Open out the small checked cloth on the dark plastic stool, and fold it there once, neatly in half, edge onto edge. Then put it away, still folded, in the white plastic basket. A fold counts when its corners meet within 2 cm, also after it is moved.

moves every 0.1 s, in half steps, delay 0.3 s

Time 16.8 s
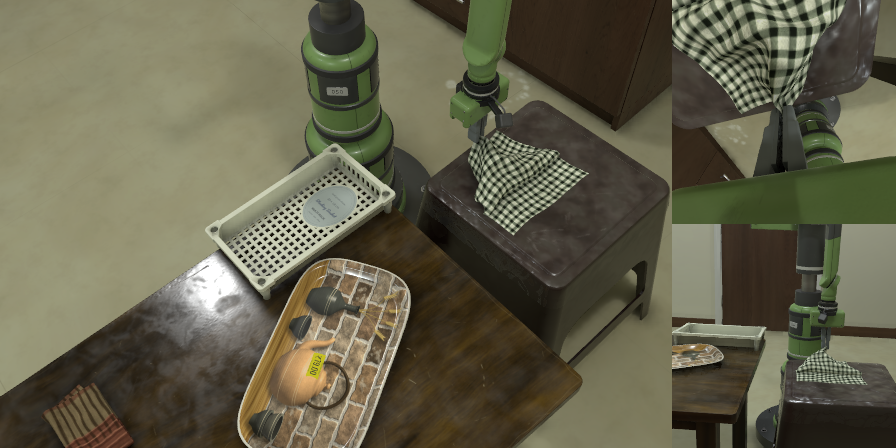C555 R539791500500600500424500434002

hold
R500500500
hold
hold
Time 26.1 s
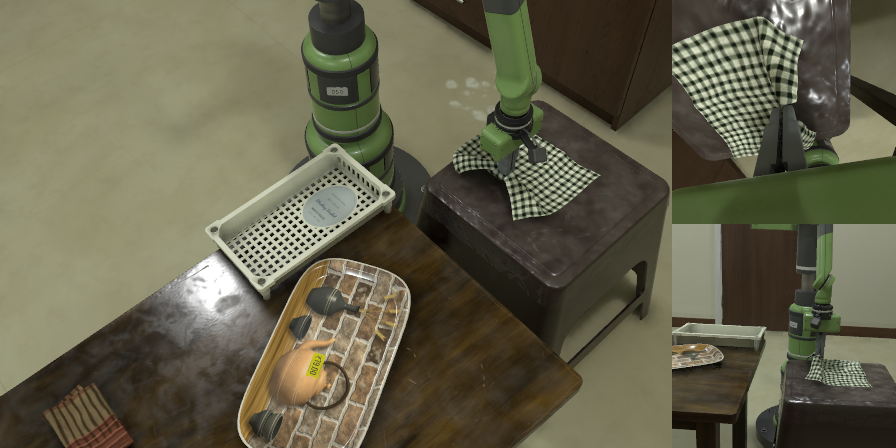C555 R555783479501600500423500437002

R564532552500500500500
R554542543
R542544533
R532542526
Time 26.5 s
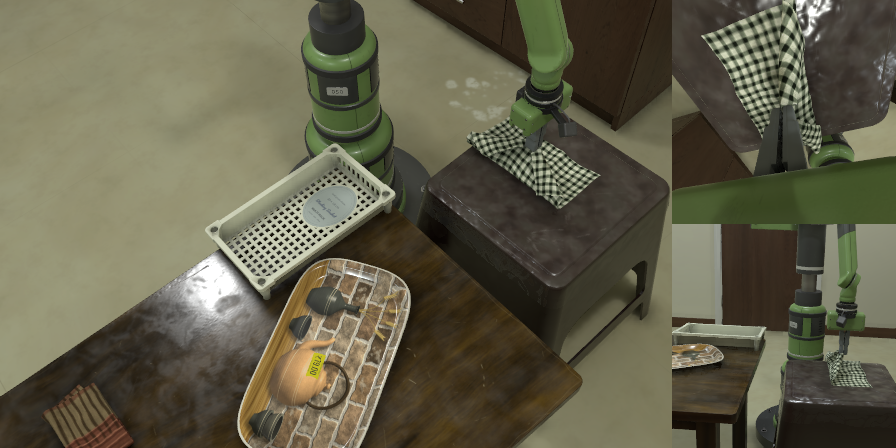C555 R569785490500600500423500437002

R525536520
R514522510
R505508504
hold
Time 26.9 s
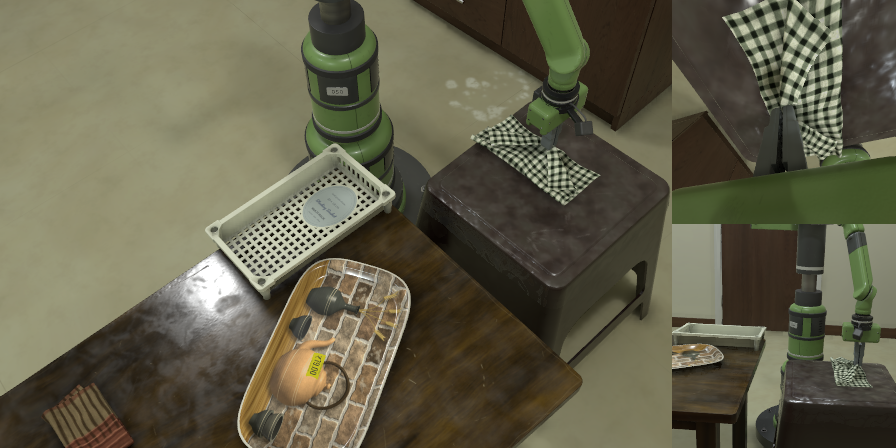C555 R577794496500600500423500437002

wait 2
R500492500500500500519
R498484499500500500529
R493468494500502500500
R485458487500508500524
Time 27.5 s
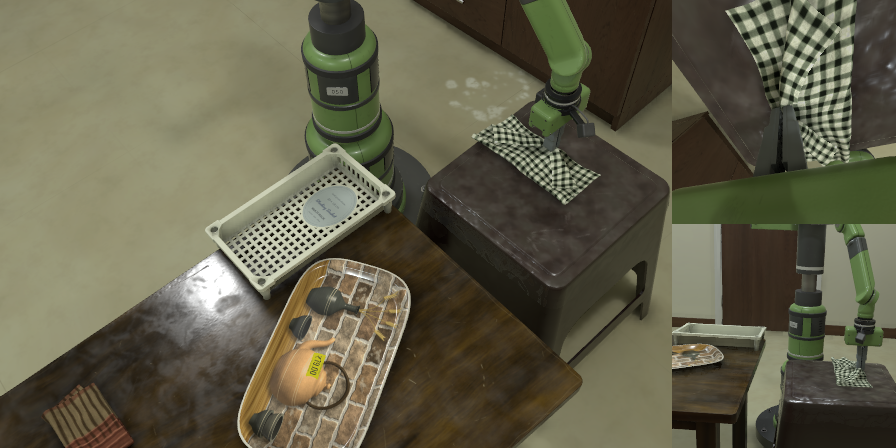C555 R577795497500600500423500437002

R479464486500520500500
R475480486500530500518
R473494486502536501500
R475500486502538501500
